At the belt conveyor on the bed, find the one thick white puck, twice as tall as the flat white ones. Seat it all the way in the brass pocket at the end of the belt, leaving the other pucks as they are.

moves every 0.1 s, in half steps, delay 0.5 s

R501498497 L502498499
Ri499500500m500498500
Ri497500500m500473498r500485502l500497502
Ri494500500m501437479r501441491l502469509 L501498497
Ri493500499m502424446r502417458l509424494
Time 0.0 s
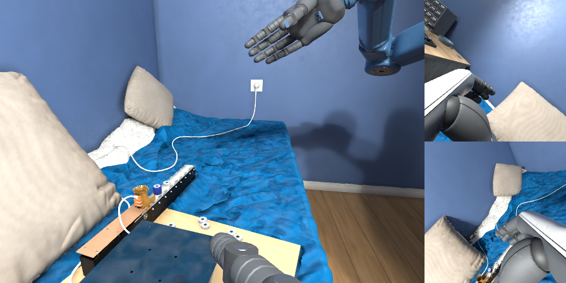C518 R535488421421547459468525591136t521485675i530648677m506649678r482650673l460647646e659502493 L487534276437518575577513562136t521515675i530352677m506351678r482350673l460353646e647575230

Rm503447440r503432425l510415454
Rm502479459r502471436l506448436
Rm501496485r501495468l501487452
Rm500499491r501500493l500502483
Ri500501500r501500497l501502492
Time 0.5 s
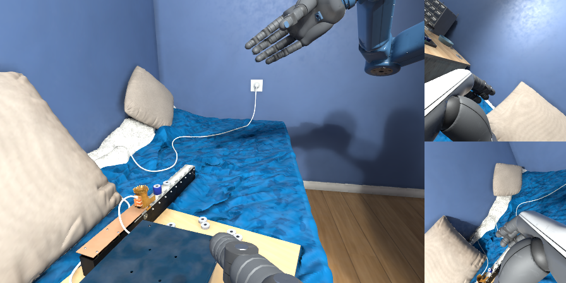C518 R535489421422547459468525591117t521484675i525648677m506598665r483605669l462624654e658502493 L487534276437518575577513562136t521515675i530352677m506351678r482350673l460353646e647575230

R496508495502500499500t500503501i500498500
R486526492504498499500t500507501i500494500
R474548488506498498500t500510501i500491500
R467564485507496497500t500510501i500491500
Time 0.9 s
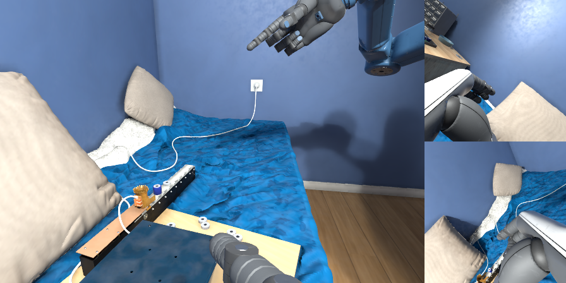C518 R535488421422547459468525591097t521484675i522643678m509562612r485557597l469553593e658502493 L487534276437518575578513562136t521515675i530352677m506351678r482350673l460353646e647575230

R461574481507496497500t499510500i499491500
R461576481507496495500t500510500i500490500e478540476
R461576481507498495500t500511500i500490500e476538477
R461576482507498497500t500510500i500490500
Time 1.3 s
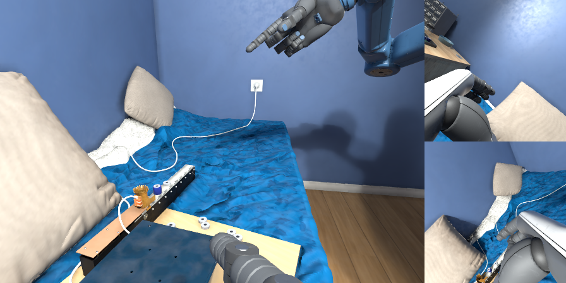C518 R534491420422548460467524591092t522488676i522640678m509561606r486557594l470555585e657504492 L487534276437518575577513562136t521515675i530352677m506351678r482350673l460353646e647575230

R461578481507496497500t500511500i500490500
R460578483509496496500t500510500i500489500
R460576483509496496500t500510500i500490500e474536471
R461576481507498497500t500510500i500495500e474534471
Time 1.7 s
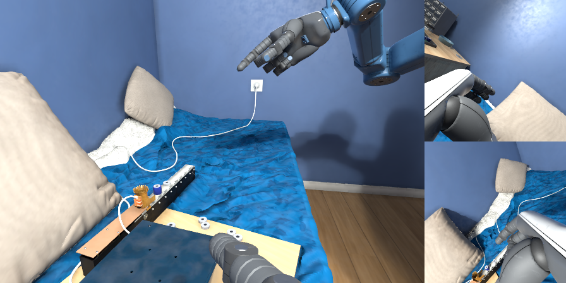C518 R525507417425552459465520591069t521503677i522625678m509561606r486557594l470555585e653513487 L487534276437518575577513562136t521515675i530352677m506351678r482350673l460353646e647575230

R461576481507498497500t500499500
R461576481507498495500t501507499i501489499m500500497r499501498l500500498
R461576482507496495500t500501500i500498500m500501499r499500500l501500500
R462576484509496496500t500505500r500500501l500500501e476528470
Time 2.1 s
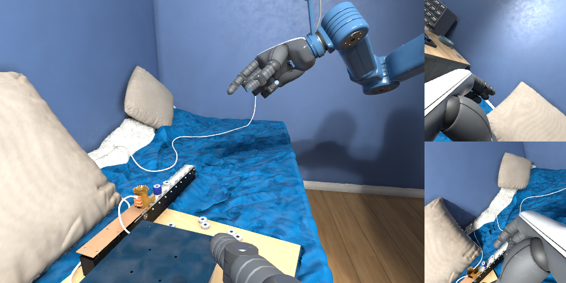C518 R517523413428557460462516591049t521517677i522611678m509561606r486557594l470555585e649521482 L487534276437518575577513562136t521515675i530352677m506351678r482350673l460353646e647575230

R462576484509498496500l500500501e474526469
R462576484507498497500m500500501e473528467
R463578480507496495500e474530465
R464578484507496497500e474528465
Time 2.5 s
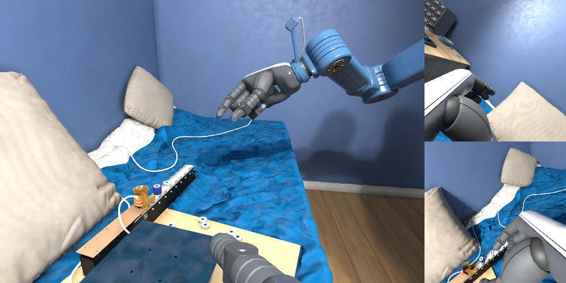C518 R508539410430561462461513591037t522524676i522603678m509561604r486557592l470556584e645528476 L487534276437518575577513562136t521515675i530352677m506351678r482350673l460353646e647575230

R464576484507498497500e473526463
R464578484509498496500
R464578484509498496500
R467580485509496495500e473524461
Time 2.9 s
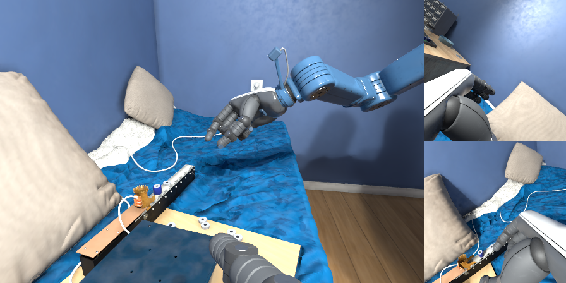C518 R500555407433565463458509591037t522526677i522606678m509562605r486557594l470555585e640533470 L487534276437518575577513562136t521515675i530352677m506351678r482350673l460353646e647575230

R472576487507496495500e476520464
R477568489507498497500e477516468
R483558489507498497500
R487542494506498498500
